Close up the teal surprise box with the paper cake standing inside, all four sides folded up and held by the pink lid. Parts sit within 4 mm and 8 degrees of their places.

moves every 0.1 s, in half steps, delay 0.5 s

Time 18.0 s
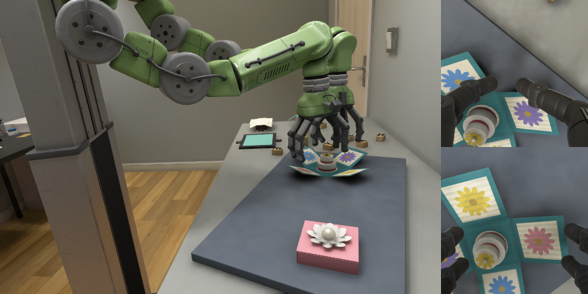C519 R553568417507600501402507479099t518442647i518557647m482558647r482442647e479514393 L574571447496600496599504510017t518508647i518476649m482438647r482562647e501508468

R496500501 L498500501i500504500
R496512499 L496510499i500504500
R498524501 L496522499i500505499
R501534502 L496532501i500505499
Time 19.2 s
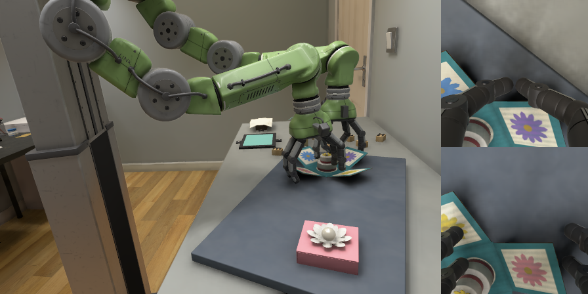C519 R551578413512599501402512486099t518442647i518557647m482558646r482442647e469520388 L574580445497600496600504509001t518508647i518491647m482438647r482562647e502508467

R523480505505512509500 L475480494484508501500r500499501
R523484507505512509500m500499501 L472482493484506501500
R524488509504512507500m500498501 L471486489485506501500r500497501
R525498511504508505500 L468498487491504499500
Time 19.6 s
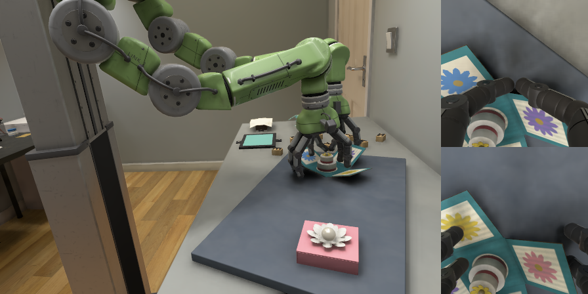C519 R554575414508600504401508493099t518442647i518557647m482559646r482442647e474518390 L570576444498599488600503505001t518508647i518492647m482438647r482563646e497512469

R527510512 L468510487r500496501
R523516511m500498500 L473518488r500497500
R518516511499498498500 L478518491r500498500
R513512513504484499500 L486512496r500500499
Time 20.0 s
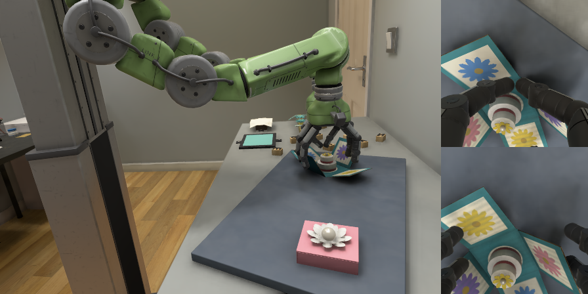C519 R559572416501600507400501501099t518442647i518557647m482559646r482442647e482515391 L565572442497597477600503500001t518508647i518492647m482438647r482563647e492515472

R508506518506468500500 L495504497r500502499
R504502520508462499500 L497502499r500503499
R500502519506464500500 L498502501r500503500
R497500509504476499500 L503502503r500500501
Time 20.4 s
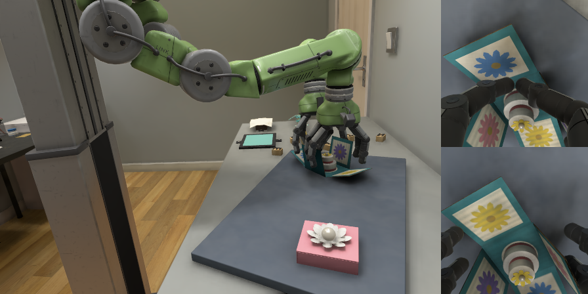C519 R564574418500600508400499504099t518442647i518557647m482558647r482442647e489514393 L559575439497597475600503498001t518508647i518492647m482438647r482561647e486518472

R492500503 L508500506r500498502
R491498497 L513498508r500496501
R491500497500500500500 L515496514
R493502498500496500500m500501500 L507488527r500499500
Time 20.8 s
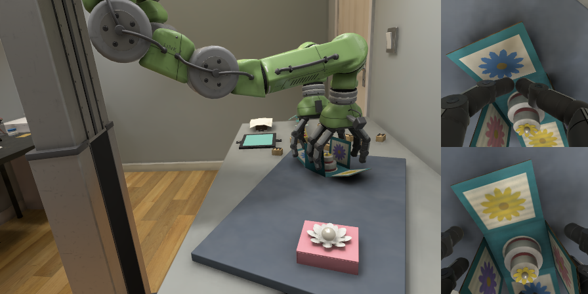C519 R566576421497599512402499482099t518442647i518557647m482558647r482442647e493513394 L558576439497597474600503498001t518508647i518492647m482438647r482564646e485519472

R498508501500492500500 L496478544500500500500
R498510501500490500500 L481470555
R500510500500488500500 L470468556500498500500
R500510500500488500500 L472476541500490500500
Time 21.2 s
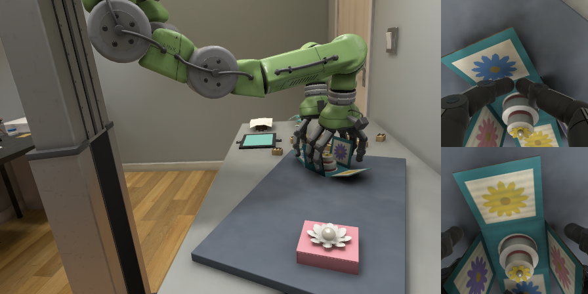C519 R565576422497599513403500475099t518442647i518557647m482557647r482442647e493513394 L561576440497597474600503498001t518508647i518492647m482438647r482562647e487518472

R500510500500490500500 L476490523500484500500
Rm500499500 L486498509500486500500
hold
hold
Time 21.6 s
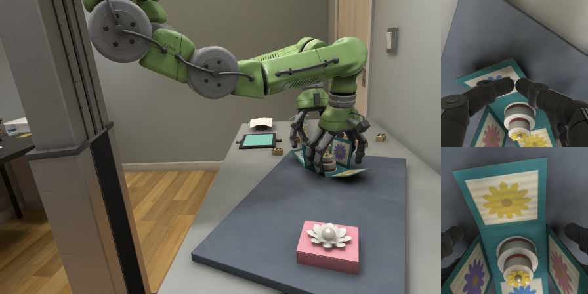C519 R565578422496599513405500469100t518442647i518557647m482558647r482442647e493513394 L559572449497597474600503498001t518508647i518492647m482438647r482562647e486518475

hold
R498502501t500503500i500498500 L494500500502492499500
R496504499t500505500i500496500 L487502500501482497500
L483506499499476498500
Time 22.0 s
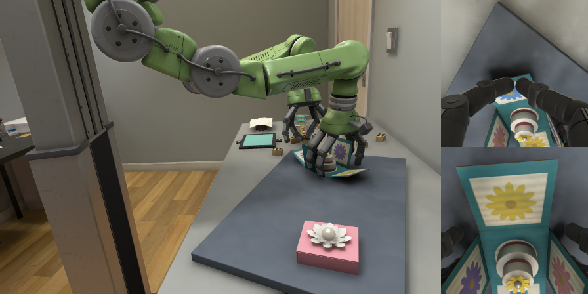C519 R565579422495599513407500464100t518442647i518557647m482558647r482442647e494512394 L556570454500596474600502507001t518508647i518492647m482438647r482562647e480520478

R496504499t500503500i500496500 L483508499499474498500
R497506499t500502500i500496500 L485510499501472497500
R497506499 L485514499501472497500
L489524499499476498500
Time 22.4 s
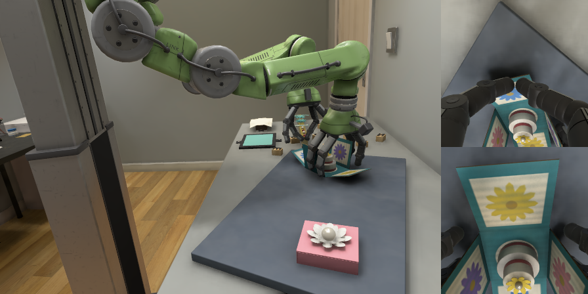C519 R566579422495599513407500464097t518443647i518556647m482558647r482442647e494512394 L555570454501597475599502511001t518508647i518492647m482438647r482562647e479520478

Rt500501500 L491534499500482500500
L497536491
Rt500502500 L503528484
Rt500498500m500498500r500502500 L508504480497500497500
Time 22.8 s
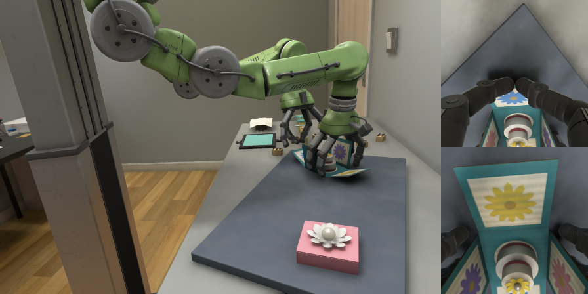C519 R565580422495599513407500464088t518447647i518552647m482558646r482441646e494513394 L552572454507597476595500530001t518508647i518492647m482438647r482562647e473523478

Rt500501500i500494500m500492501r500508501 L508480480494500496500
Rt500503500i500491500m500489501r500511501 L506470481495500497500
L506472479495500497500
R496504499i500495500m500494501r500506501 L509474476495500497500
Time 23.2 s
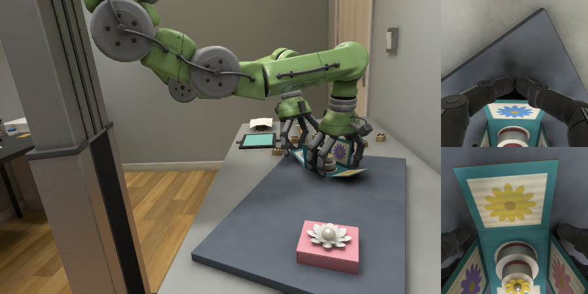C519 R565580422495599513407500464086t518448647i518551647m482559646r482441646e494513394 L551579453510597477592500540001t518508647i518492647m482438647r482562647e469526478

L509476476493500498500
Rt500505500i500494499m500493500r500506500 L511480475495500497500
Rt500499500i500508500m500501499r500500499 L511486475497502497500
Ri500511500r500499499 L510492473497502499500
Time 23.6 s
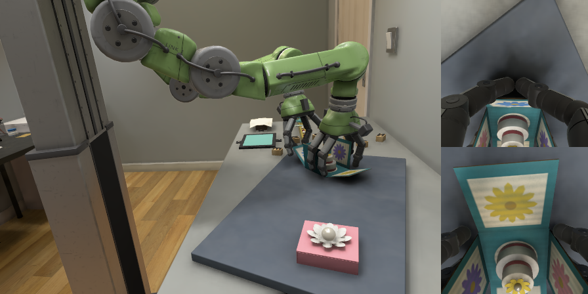C519 R565580422495599513407500464079t518450647i518545647m482552647r482448647e494513394 L553575449512596474592500540000t518508647i518492647m482438647r482562647e470525478

Rt500496500i500513500m500503499 L508496474497502499500
Ri500504500 L510500473497502499500
Ri500499500 L511506475497502499500
L507512477497502499500
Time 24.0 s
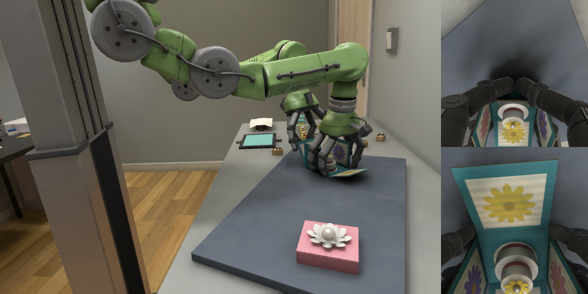C519 R565580422495599513407500464071t518454647i518541646m482548647r482451647e494513394 L556571443513595470592500540000t518508647i518492647m482438647r482562647e472525477

L506512479
L502508489497500499500
hold
L498500501
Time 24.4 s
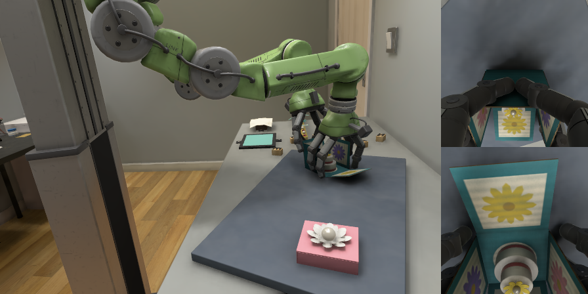C519 R565580422495599513407500464087t518450647i518553647m482550646r482450646e494513394 L558571438513594469592500538000t518508647i518492647m482438647r482562647e475524475

hold
Lm500505501r500497500
Lm500506501r500494501
Lm500506501r500494501
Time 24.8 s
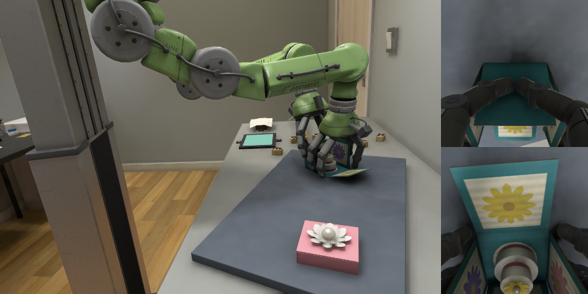C519 R565580422495599513407500464085t518450647i518551647m482551646r482450646e494513394 L559573434514593467593500538000t518508647i518492647m482438647r482562647e476523474

Lt500500501m500506501r500494501
Lm500506501r500494501
Lm500506501r500494501
Lm500506501r500494501
Lt500501499m500506500r500494500
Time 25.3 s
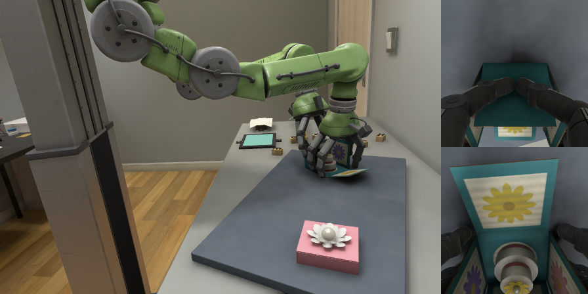C519 R565580422495599513407500464085t518450647i518551647m482551646r482450646e494513394 L559573434514593467593500538000t518508647i518492647m482442647r482558647e476524474

Lm500506500r500494500
Lt500502498m500506500r500494500
Lm500506500r500494500
Lt499500499m500506500r500494500
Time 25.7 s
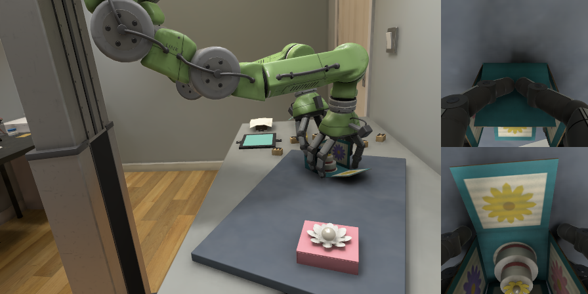C519 R565580422495599513407500464085t518450647i518551647m482551646r482450646e494513394 L559573435514593467593500538000t518508647i518492647m482448648r482552649e476524474

Lt500499501m500506500r500494500
Rt500497500i500502500m500503501r500497500 Lm500506500r500494500
Rt500491500i500508500m500508501r500492500 Lt501496501
Rt500488500i500512500m500512500r500488500
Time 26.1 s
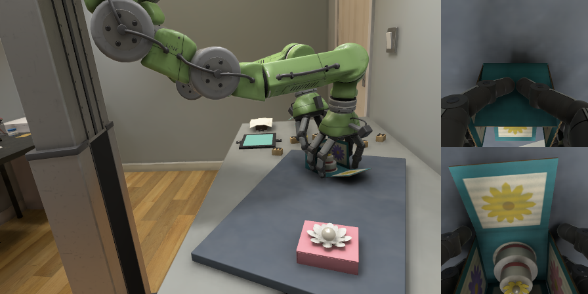C519 R565580422495599513407500464085t518450647i518551647m482551646r482450646e494513394 L559573434514593467593500538001t518509646i518492647m482454648r482547649e476524474

Rr500490500
Lt500501500
Rm500502500
hold
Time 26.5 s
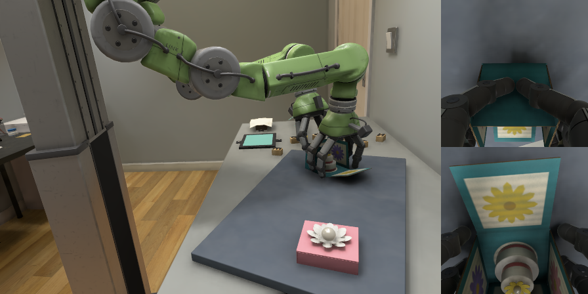C519 R565580422495599513407500464087t518448647i518551647m482552647r482448647e494513394 L559573434514593467593500538001t518509646i518492647m482455648r482545649e476524474

hold
hold
R499498498
R503498491
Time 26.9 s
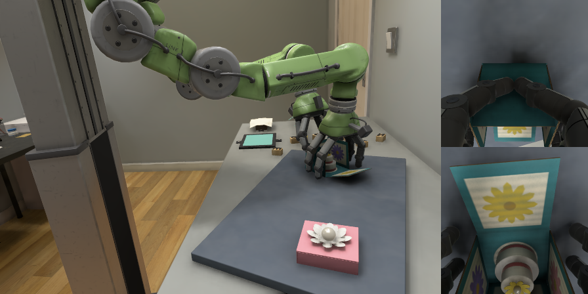C519 R565580422495599513407500464108t518438647i518562647m482563646r482438647e494513394 L559573434514593467593500538000t519507647i518492647m482456648r482545649e476524474

R513496468496498501500
R524492441493496504500
R533490421490496508500
R538488411488496508500
R529488410486496509500
R516488415484496510500
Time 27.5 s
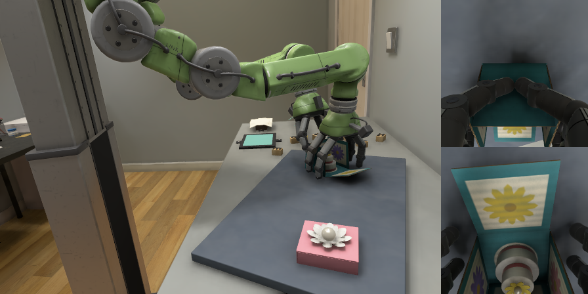C519 R565580421495599513407500464109t518438647i518562647m482563647r482437647e494513394 L559573434514593467593500538000t519508647i518492647m482456648r482545649e476524474

R485492436485496511500
R458494457484496510500
R442500479489498506500e466504499 Le504502499
R448500496495498504500e463508502
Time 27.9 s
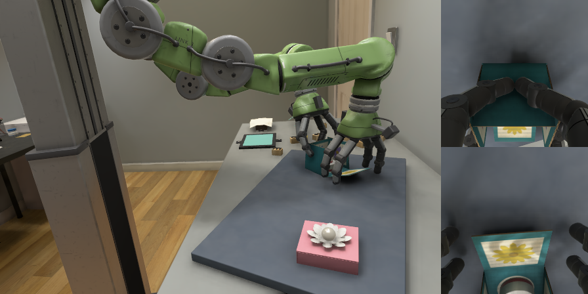C519 R572579406490599507408493462109t518438647i518562647m482563647r482437647e502508391 L559573434514593467593500538000t519508647i518492647m482456648r482545649e476524474

R463494510503500501500e470510499 L498498501
R480484517509502497500e476506498 Le504500499
R488480521513502496500
R488482521515502495500
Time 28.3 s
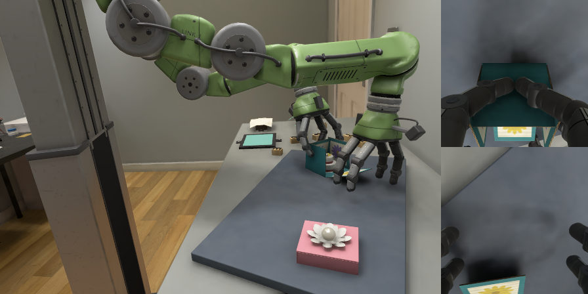C519 R570577392482598496410482460109t518438647i518562647m482563647r482437647e505505388 L560573434514593467593500538000t519508647i518492647m482456648r482545649e476524474

R487482523515502495500
R487484523513500496500 Lt499501500
R486482526509500497500
R486482528 Lt498502500
